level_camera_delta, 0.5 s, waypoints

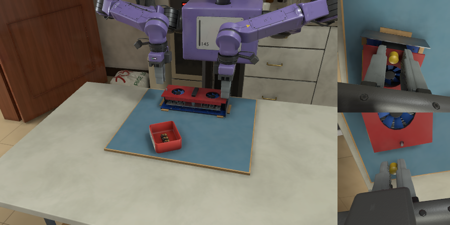R -57 510 1026, 0 100 0, -29 0 -96, 13. L 183 530 936, 0 100 0, -30 0 -95, 25. Base. Camera 610, -3 54 84, 100 5 0

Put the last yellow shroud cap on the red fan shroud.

R523489476500500501487 L500481500499500501500 B500500500
